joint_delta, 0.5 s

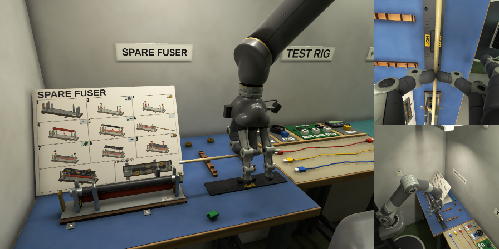R joints 26 34 40 119 -46 45 -157, 521 64 116, 0 1 -100, -100 -3 0, 0, tips 0 -15 158, 30 94 176, 0 9 160, -30 94 176. Torso joints 792. Camera 30 351 440, 89 -23 -39, -24 -97 3

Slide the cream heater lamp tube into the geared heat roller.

R482558445491457443534499t500503498i500500500m500495497r500501500
